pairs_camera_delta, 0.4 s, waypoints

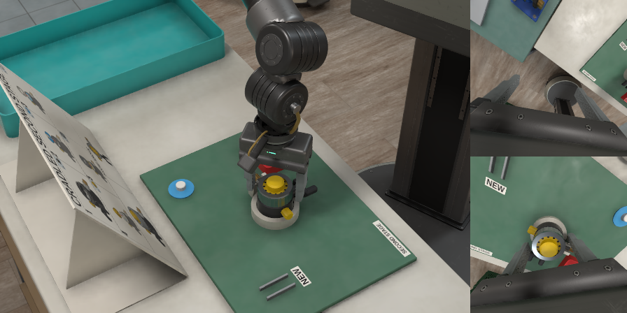R 68 53 1296, 3 71 71, -95 -21 25, 75. L 410 69 1026, 3 71 70, -80 -40 44, 110. Camera 1024, -3 -71 -70

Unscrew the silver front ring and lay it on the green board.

R: position x=+0 y=-1 z=+0 grip=-55 | L: position x=+0 y=+0 z=+0 rotation rx=+0.0 ry=+0.0 rz=-0.1
